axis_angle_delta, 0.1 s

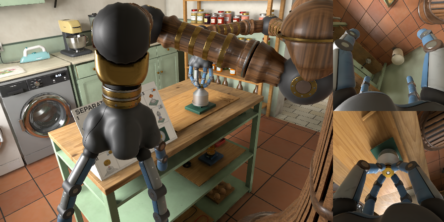R 574 -371 981, 0 0 -100, 6 100 0, 30, tips 0 -25 178, 24 -1 178, 0 24 178, -25 0 178. L 374 636 1157, 13 7 -99, -30 -95 -10, 195, tips 0 110 179, 110 0 179, 0 -110 179, -110 0 179. Base. Camera 119 910 1491, 42 -79 -44, -89 -45 -6

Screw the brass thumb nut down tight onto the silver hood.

right position: 0.0 0.0 0.0; rotation: -0.01 0.02 -1.00 24.0; gripper: 1.5; thumb: 0.0 0.9 -0.5; index: -1.3 0.0 -0.7; middle: -0.1 -1.3 -0.7; ring: 1.5 -0.1 -0.8
left position: 0.0 0.0 0.0; rotation: -0.43 -0.90 -0.03 0.1
base: 0.0 0.0 0.0
